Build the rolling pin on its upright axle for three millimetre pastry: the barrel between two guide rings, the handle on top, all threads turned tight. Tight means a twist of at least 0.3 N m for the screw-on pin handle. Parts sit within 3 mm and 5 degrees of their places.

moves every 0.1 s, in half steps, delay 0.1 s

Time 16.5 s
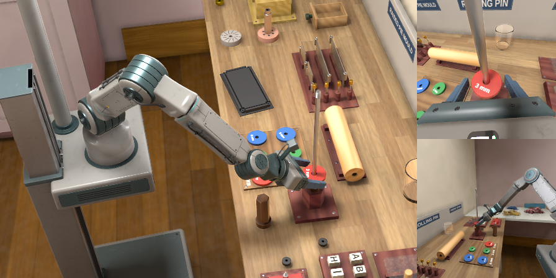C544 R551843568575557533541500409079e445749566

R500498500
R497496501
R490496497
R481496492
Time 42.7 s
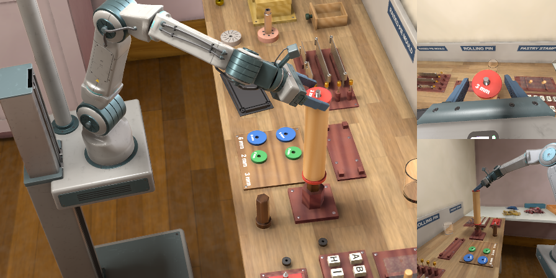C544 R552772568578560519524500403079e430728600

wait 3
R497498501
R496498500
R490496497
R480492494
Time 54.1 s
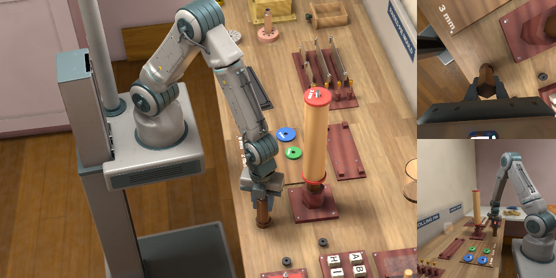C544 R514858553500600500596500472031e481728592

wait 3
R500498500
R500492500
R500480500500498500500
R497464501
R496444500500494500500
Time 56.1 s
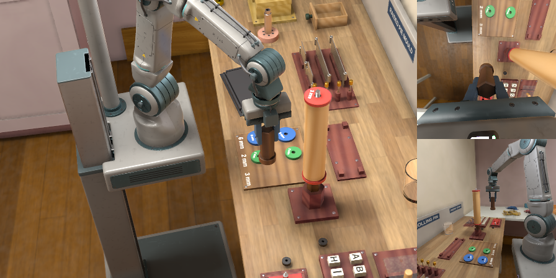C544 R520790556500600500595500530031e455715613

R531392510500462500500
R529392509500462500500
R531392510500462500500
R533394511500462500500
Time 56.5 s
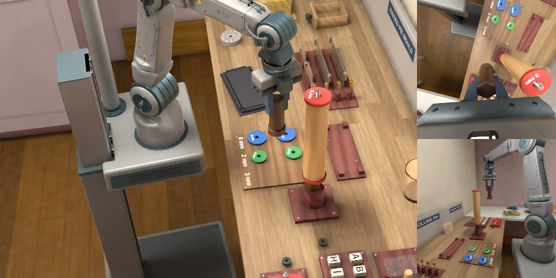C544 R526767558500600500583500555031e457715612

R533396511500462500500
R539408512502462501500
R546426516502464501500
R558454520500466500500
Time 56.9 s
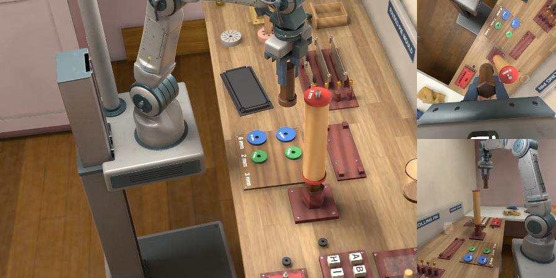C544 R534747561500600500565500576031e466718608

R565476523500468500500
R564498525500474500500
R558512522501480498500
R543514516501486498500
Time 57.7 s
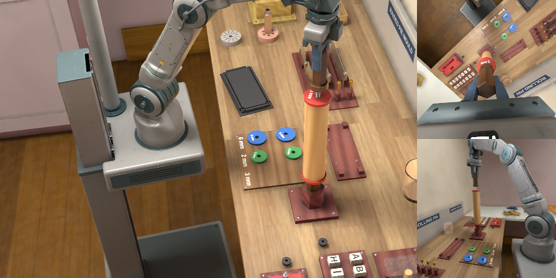C544 R550747567500600500546500589031e479724604

hold
R500502500
R500504500
R500506500
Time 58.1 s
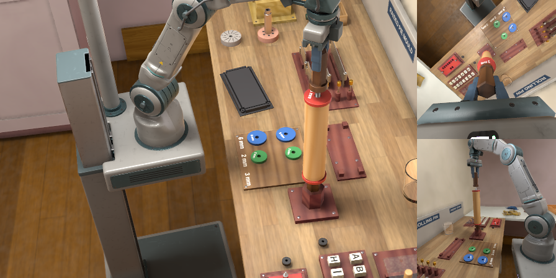C544 R550747567500600500546500589031e479723604

R500510500
R500512500
R500512500
R500510500
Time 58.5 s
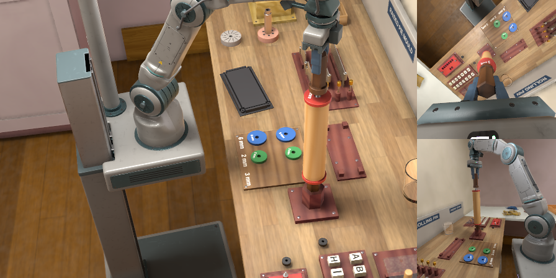C544 R550749567500600500546500589031e478723605

R500510500
R500510500
R499510502
R499508502
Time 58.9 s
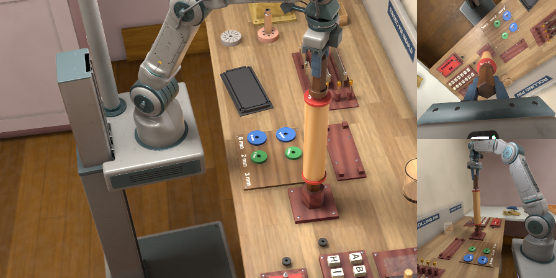C544 R550752567500600500546500589031e477722606

R500504500
hold
hold
R500504500500524500500e497500496
R500504500500552500500
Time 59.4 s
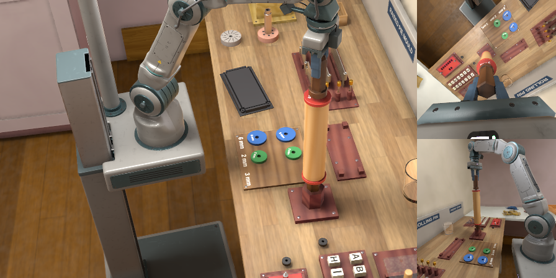C544 R550752568500600500547500588031e476722605

R501504498500578500500
R501504498500596500500
R500504500500606500500
R500504500500608500500
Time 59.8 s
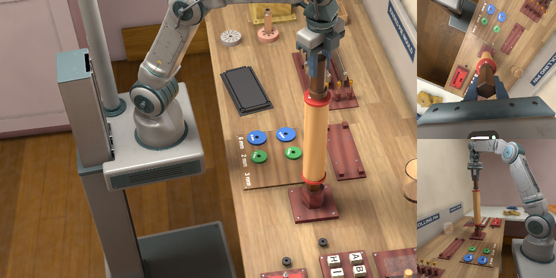C544 R550752567500600500588500548031e477722607

R500504500500606500500
R500504500500606500500
R500504500500608500500
R501504498500608500500
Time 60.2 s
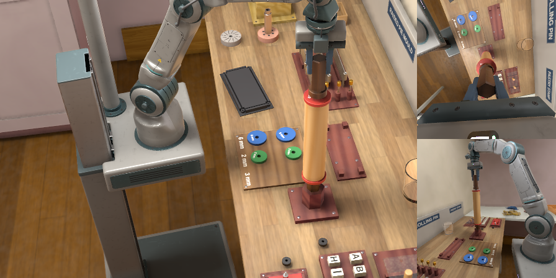C544 R550752568500600500597500474031e477722608

R502504501500608500500
R502504501500606500500
R500504500500606500500
R500504500500608500500
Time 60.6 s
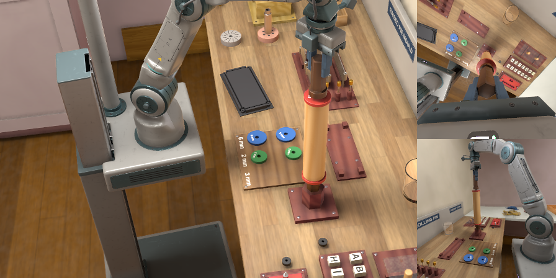C544 R550752568500600500552500415031e479722610

R500504500500608500500
R502504501500604500500
R502504501500588500500
R502504501500570500500
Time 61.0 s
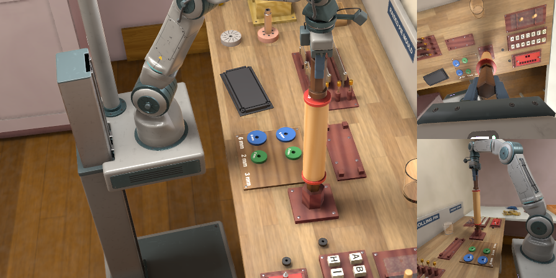C544 R550752568500600500481500402031e480723612

R500504500500540500500
R501504498500516500500
hold
hold
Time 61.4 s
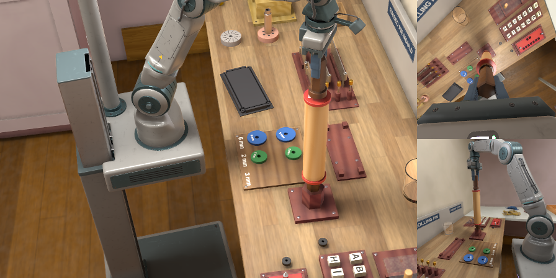C544 R550752568500600500458500409031e480723612

R502504501500500500517
hold
hold
hold
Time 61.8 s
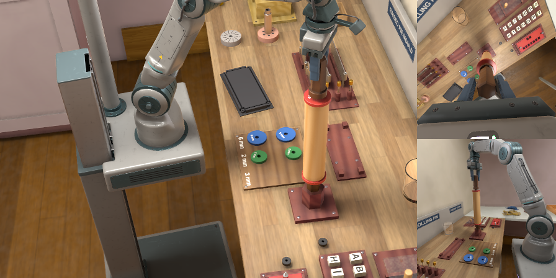C544 R550753568500600500458500409048e480723613

R498498499500496500500
R500500500500474500500
R500500500500448500500
R500500500500420500500
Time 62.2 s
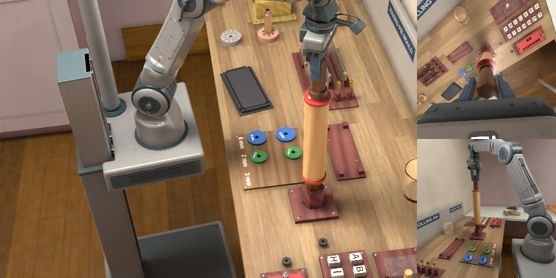C544 R550753568500600500469500405048e480723612

R499500497500402500500e491498486
R501500498500392500500
R501500498500390500500
R500500500500390500500
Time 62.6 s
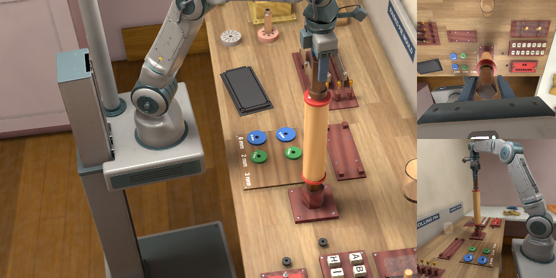C544 R550753567500600500538500408048e478722610

R499500502500390500500
R500500500500390500500
R500498500500388500500
R500500500500388500500
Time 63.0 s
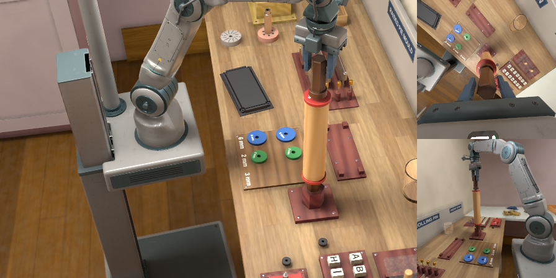C544 R550753567500600500593500462048e477722608

R500500500500390500500
R500500500499390502500
R500500500499390502500
R500500500502390501500
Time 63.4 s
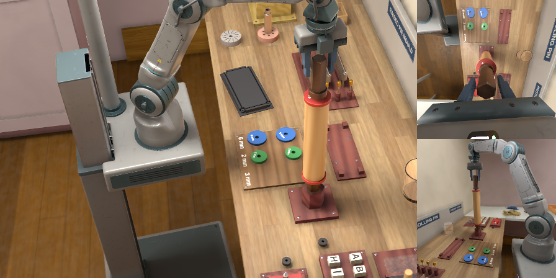C544 R550753568500600500591500540048e477722607

R500500500502390501500
R500500500500390500500
R502500501500388500500
R500500500500388500500
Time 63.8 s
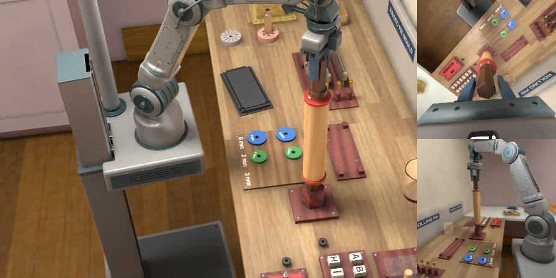C544 R550753568500600500535500594048e476722605

R500500500500390500500
R500500500500390500500
R499500502500390500500
R499500502500390500500
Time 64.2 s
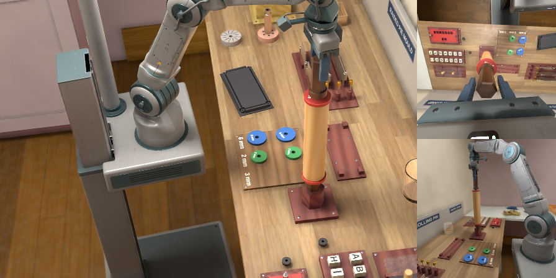C544 R550753568500600500458500591048e475722603

R500500500500390500500e492500485
R500500500500388500500
R498500499500392500500
R499500502500408500500
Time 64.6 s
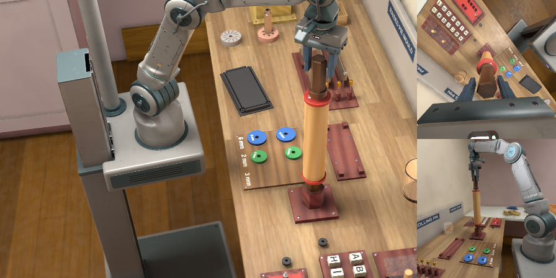C544 R550753568500600500406500533048e474722601

R500500500500430500500
R500500500500460500500
hold
hold
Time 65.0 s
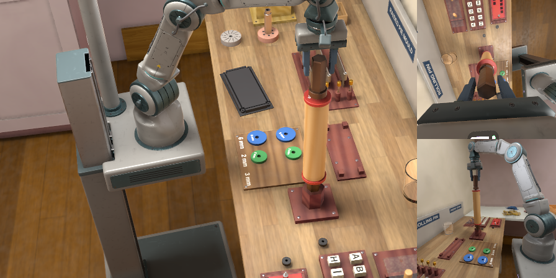C544 R550753568500600500400500491048e473722600

hold
R500500500500500500460
R500500500500506500460
R500500500500526500469
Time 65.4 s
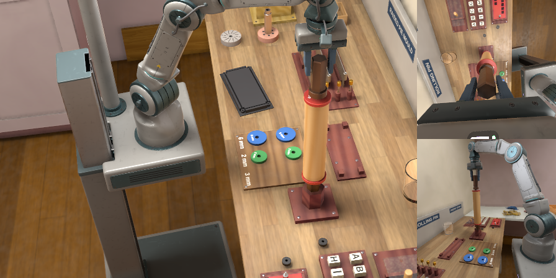C544 R550753568500600500400500491031e473722600

R500500500500552500500
R500500500500580500500
R500500500500598500500
R500500500500608500500
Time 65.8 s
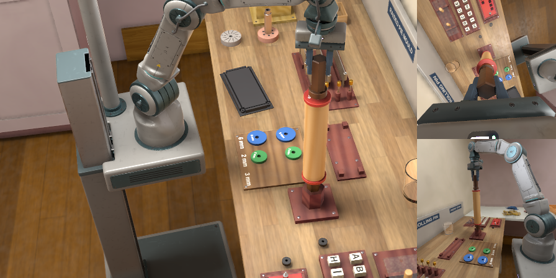C544 R550753568500600500406500534031e474722602

R500500500500610500500
R500500500500610500500
R500500500500610500500
R500500500500610500500
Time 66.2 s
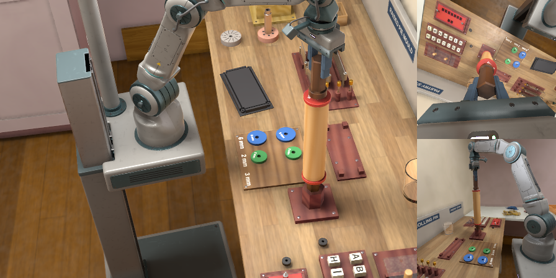C544 R550753568500600500458500591031e475722604

R500500500500610500500
R499500502500610500500
R499500502500610500500
R498500499500610500500
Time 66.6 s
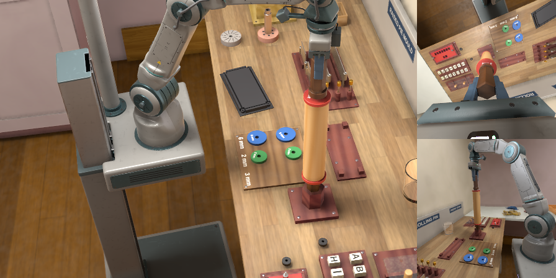C544 R550753568500600500535500594031e475722606

R500500500500610500500
R500500500500610500500
R500500500500610500500
R500500500500610500500
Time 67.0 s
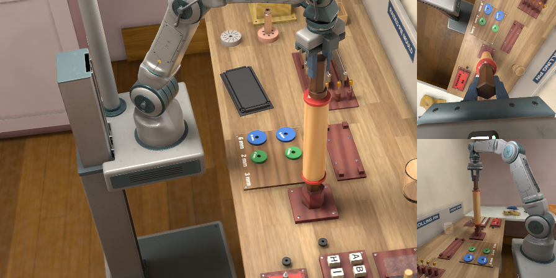C544 R550753568500600500591500541031e477722607

R500500500500610500500
R499500502500610500500
R499500502500610500500
R500500500500610500500
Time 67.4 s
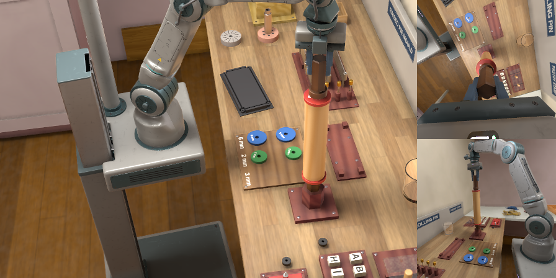C544 R550753568500600500593500464031e478722609

R500500500500610500500e502502501
R500500500500610500500
R498500499500610500500
R500500500500610500500
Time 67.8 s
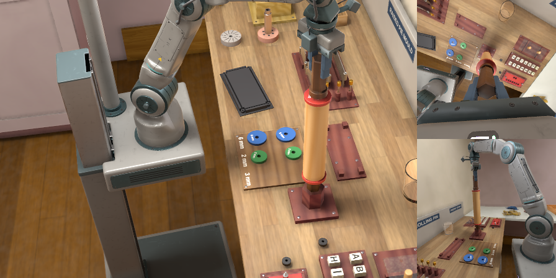C544 R550753568500600500540500408031e478722610

R499500502500606500500
R499500502500590500500
R500500500500570500500
R500500500500540500500
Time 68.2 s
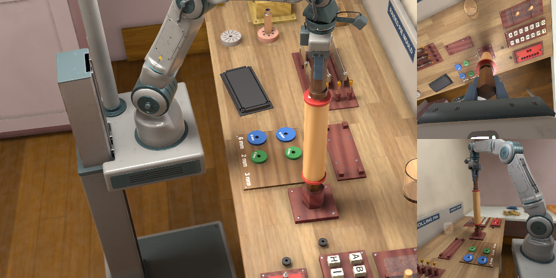C544 R550753568500600500472500404031e479722612

hold
R500500500500502500500
hold
R500500500500500500517
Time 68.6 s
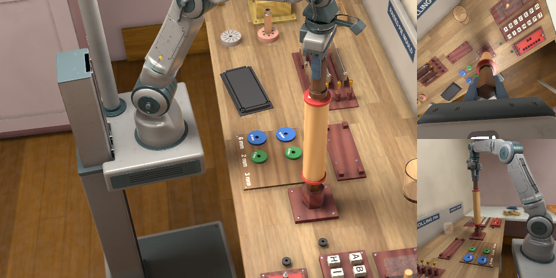C544 R550753568500600500461500408031e479722612

hold
hold
hold
R500498500500496500500
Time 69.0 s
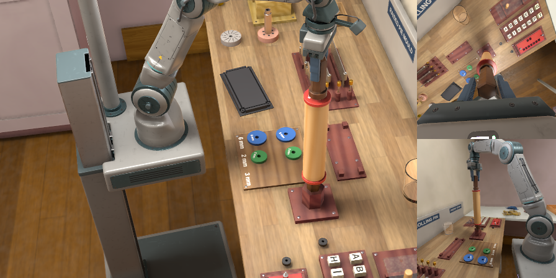C544 R550753568500600500461500408048e479722612

R500498500500474500500
R500500500500448500500
R500500500500420500500
R500500500500402500500
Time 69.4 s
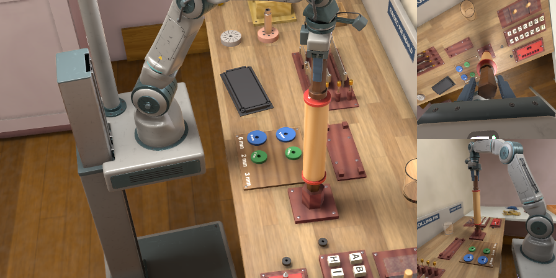C544 R550753568500600500494500400048e479722611

R500500500500392500500
R500500500500390500500
R500500500500390500500
R500500500500390500500
